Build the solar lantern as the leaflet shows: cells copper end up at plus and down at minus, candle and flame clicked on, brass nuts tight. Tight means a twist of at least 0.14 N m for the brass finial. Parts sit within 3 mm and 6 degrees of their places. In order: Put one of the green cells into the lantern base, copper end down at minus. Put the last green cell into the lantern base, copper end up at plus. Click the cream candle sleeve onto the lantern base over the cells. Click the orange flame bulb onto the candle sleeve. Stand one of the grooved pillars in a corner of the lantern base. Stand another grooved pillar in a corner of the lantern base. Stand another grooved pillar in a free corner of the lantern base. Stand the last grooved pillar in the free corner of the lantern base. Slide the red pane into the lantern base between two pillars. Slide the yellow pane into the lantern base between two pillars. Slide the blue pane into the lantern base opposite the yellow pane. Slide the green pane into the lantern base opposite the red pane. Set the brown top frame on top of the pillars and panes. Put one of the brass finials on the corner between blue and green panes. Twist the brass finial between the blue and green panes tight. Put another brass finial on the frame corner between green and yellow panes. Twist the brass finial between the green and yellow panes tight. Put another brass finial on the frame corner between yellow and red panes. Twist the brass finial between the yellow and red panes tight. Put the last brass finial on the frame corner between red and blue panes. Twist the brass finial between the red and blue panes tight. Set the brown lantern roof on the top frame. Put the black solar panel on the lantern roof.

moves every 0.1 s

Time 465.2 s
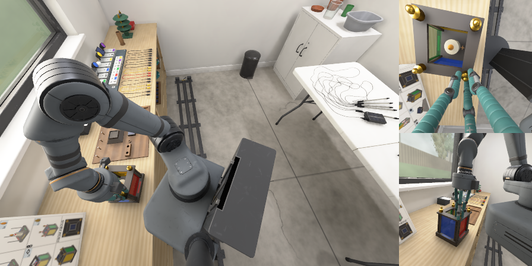C558 R416666273499600499561501579020e444545296

R500500501500557500500
R500500501500557500500e504504501
R500500501500557500500
R500500501500557500500
R500500501500557500500
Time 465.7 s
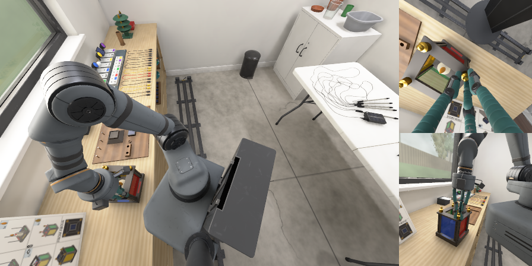C558 R416667273499600500596501474020e445547296

R500500501500557500500
R500500501500557500500
R500500501500556500500
R500500501500557500500
R501500501500557500500e504505501
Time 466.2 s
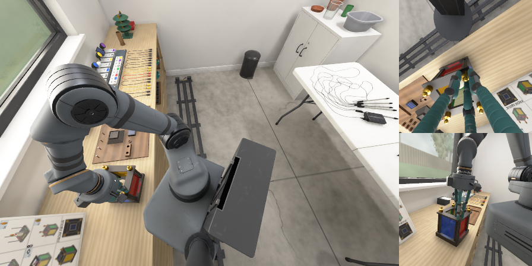C558 R416667273499600501533501406020e446548296

R501500501500557500500
R501500501500557500500
R501501501500557500500
R501501501500557500500
R501501501500557500500
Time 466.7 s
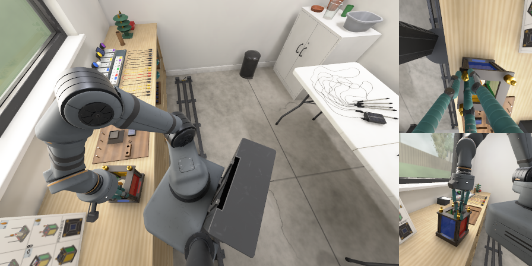C558 R416667273501600501425501434020e448550296

R501501501500557500500
R501501501500557500500
R500501501500558500500
R500501500500559500500e506507501
R500501501501559500500
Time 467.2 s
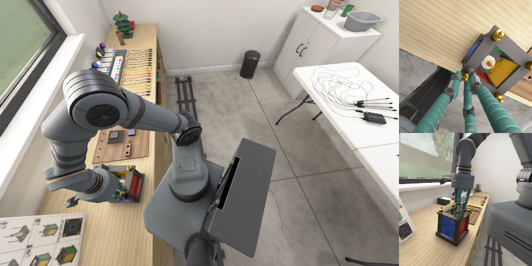C558 R416667273501600499405501531021e450551297

R501501501501556500500
R501501500500537500500
hold
R500501501500504500500
hold
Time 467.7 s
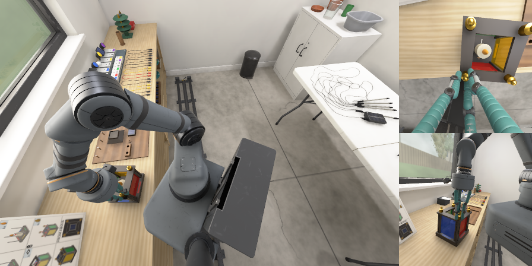C558 R416667273501600499426501568020e451553297

hold
R501501501500501500513
hold
hold
hold
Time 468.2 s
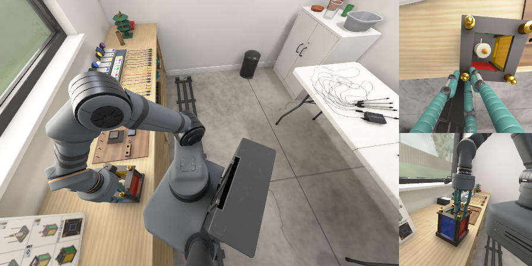C558 R416667273501600499427501568034e451553297

hold
hold
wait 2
R499493500
R499485500
R500477500
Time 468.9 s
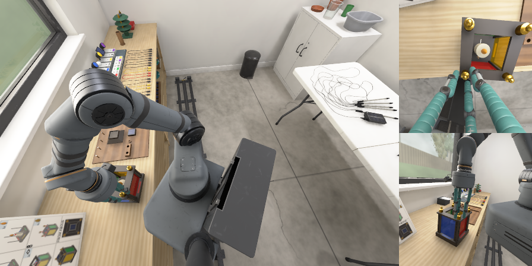C558 R416664273501600499427501568033e452551298

R499472503500499500540
R493474513500497500540
R486480524500495500540
R479486537500493500540
R474491546501492500538
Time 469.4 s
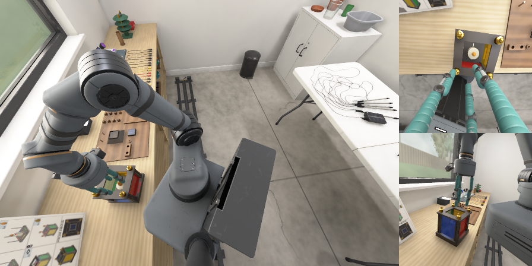C558 R410651283500600499422501563055e455547306

R472496550501491500500
R471499551501491500500
R471502551501491500500
R472505551501491500500
R472507550500492501500
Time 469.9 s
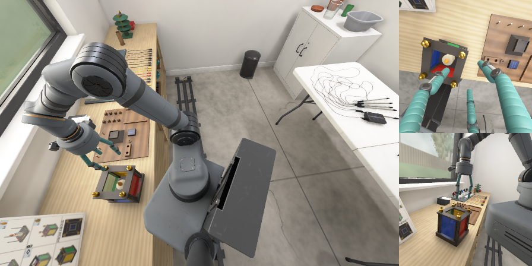C558 R395651311501600499413502549084e446550317

R472508550500492501500
R472510550501491501500
R471513549501491501500
R472515549501492501500e475525524
R472517548501492501500
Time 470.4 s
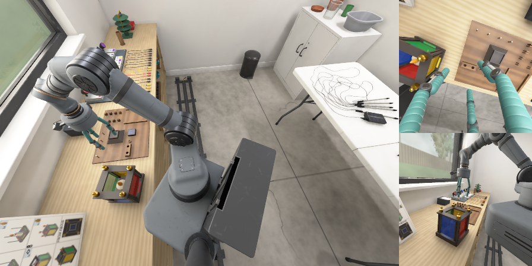C558 R381656335501600499407502536084e432560329

R474521548501491502500
R473525545501491502500
R474530542501491501500
R477535539501491501500
R482539530501492501500
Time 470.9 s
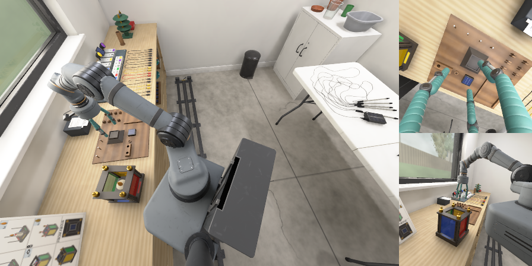C558 R367670360501600499402502520084e417578343

R487538520502494502500
R492529510502495502500
R496518503501497501500
R498509500
hold
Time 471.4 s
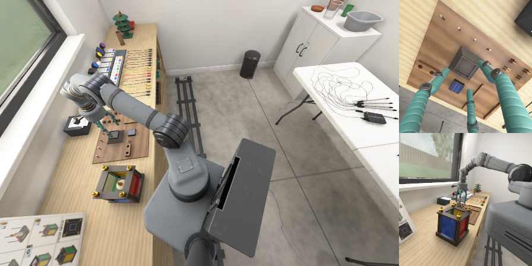C558 R362685368501600500401501511084e412588346

hold
hold
hold
R499506500
R499512500500499501500
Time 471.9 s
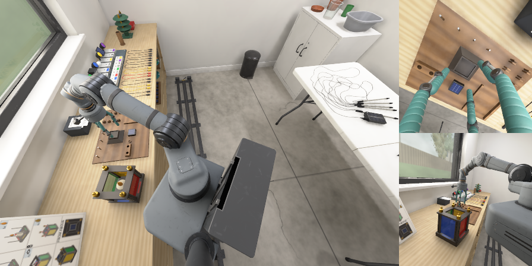C558 R362685368500600500401500511084e412589346

R499518500
R500521500
R499518499
R499513499
R500506500
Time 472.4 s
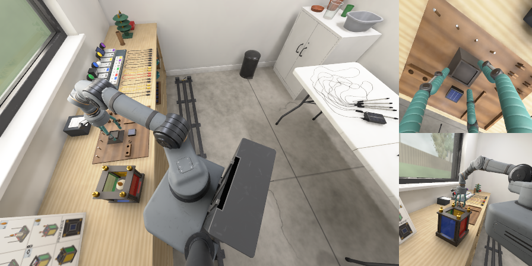C558 R362695368500600500401500510084e410594347

hold
hold
hold
R500500500500500500460
R500500500500500500460
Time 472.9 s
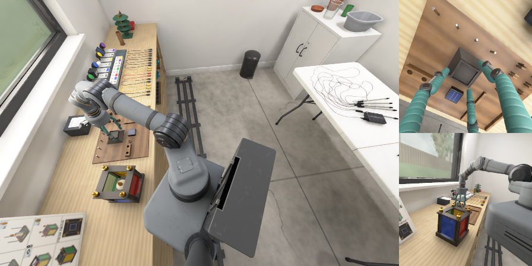C558 R362696368499600500401499510083e410594347

R500500500500500500460
R500500500500500500460
R500500500500500500460
R500500500500500500490
R500500500500500500490
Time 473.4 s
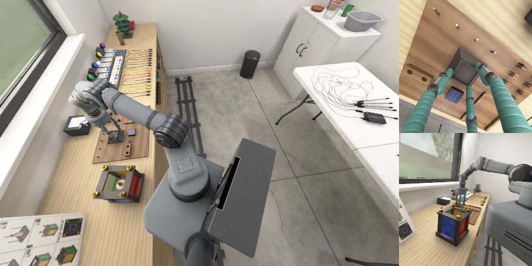C558 R362696368499600500401499510067e410594347

R500500500500500500490
hold
hold
hold
hold
R500494500
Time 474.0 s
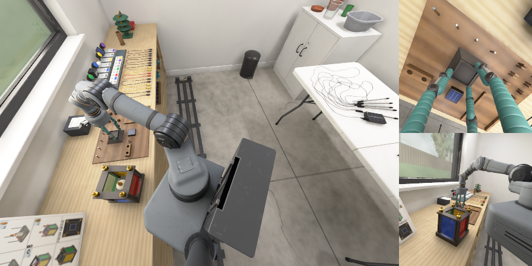C558 R362696368499600500401499510066e410594347

R500484500500499500500
R500469498500494500500
R502456495500488500500e509475495
R506448488500483500500
R510446481500480500500
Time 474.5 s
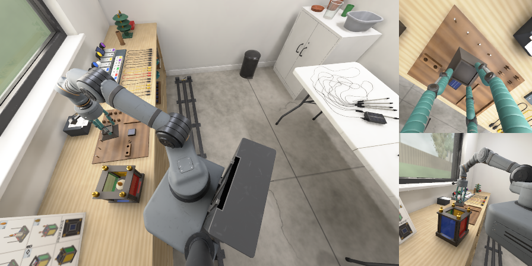C558 R364674364498600500401498490066e415582344

R514449473500479499500
R516454466500479499500
R519459460500479499500
R521464456499479499500
R523469453499479498500
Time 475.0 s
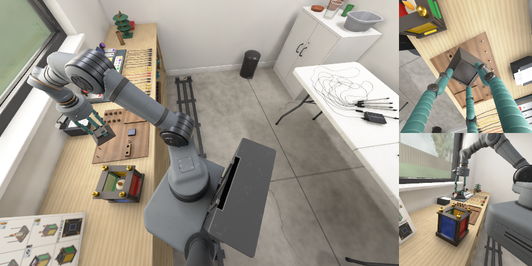C558 R373652344498600500412499452066e428561332

R524474450499479498500
R525479448500479499500
R525483447500479499500
R526486447499479499500
R525490446499478499500
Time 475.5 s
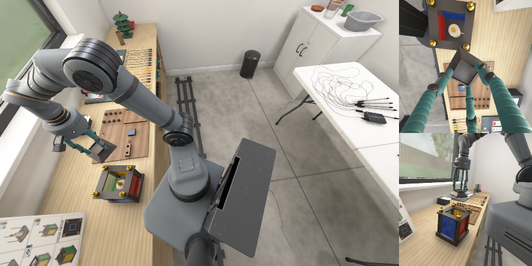C558 R387642316499600501438500422066e442549319

R526495445499478499500
R526500445499479498500
R523507451500481499500
R519512459500483499500
R513513474499488499500e502504490
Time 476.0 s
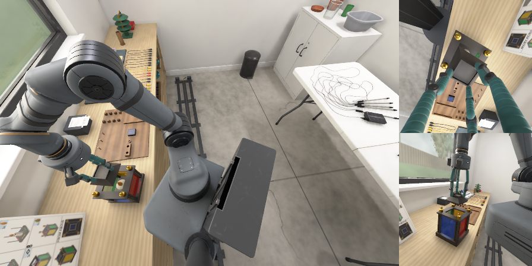C558 R399645291500600501469501405066e449545309

R506512488499493499500
R502508496499496500500
R501503499499498500500
R500500500
R500500500
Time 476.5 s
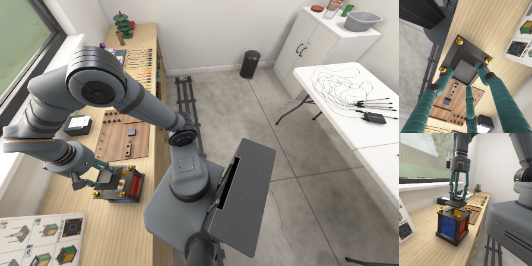C558 R400648289500600500475500403066e449547308

hold
hold
hold
hold
R500503500
R500508500
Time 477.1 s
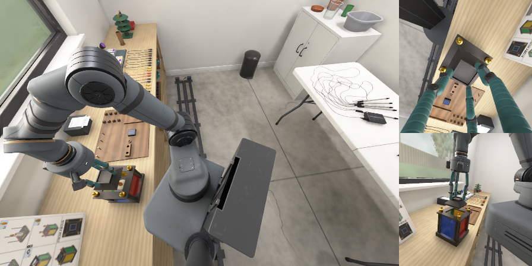C558 R400649288500600500474500403066e449547307

R501515500
R500518500500501500500
R500516500
R500510500
R500504500
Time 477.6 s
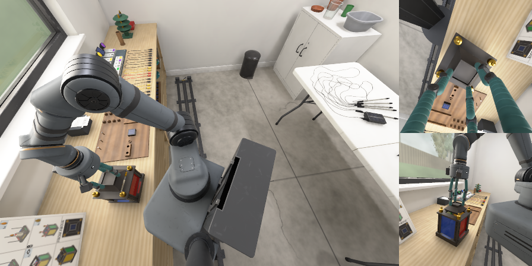C558 R400657289500600500473500404066e446550306

R501501500
hold
hold
hold
R500500500
R501502500500500499500
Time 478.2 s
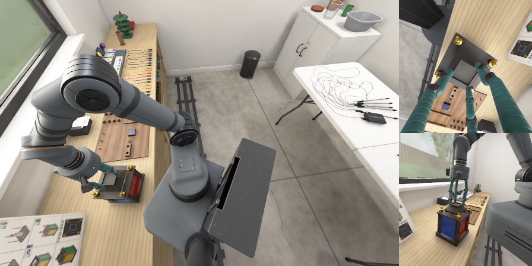C558 R400658289500600500473500404066e445550306

hold
hold
R500502500
R500504500
R500506500
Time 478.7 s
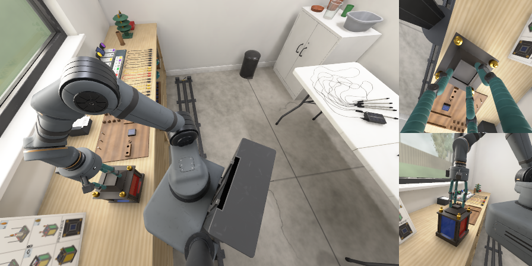C558 R400660289501600500474500404066e444551306

R500505500
R500503500
hold
hold
R501501500
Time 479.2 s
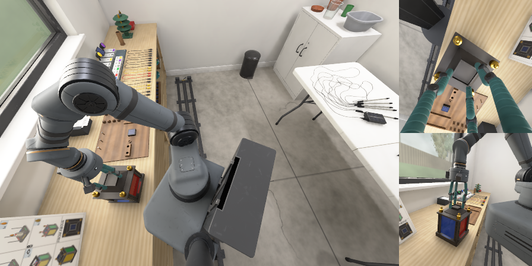C558 R400661289501600500473500404066e444551305

hold
hold
R500501500
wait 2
R500502500500500500512
hold
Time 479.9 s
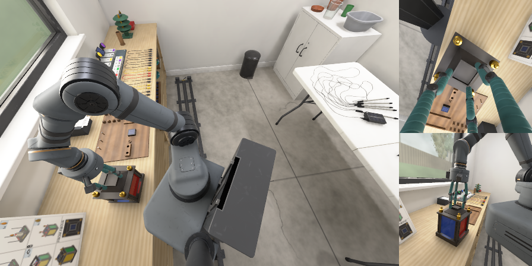C558 R400661289500600500473499404071e444551306

hold
hold
hold
hold
R500493500
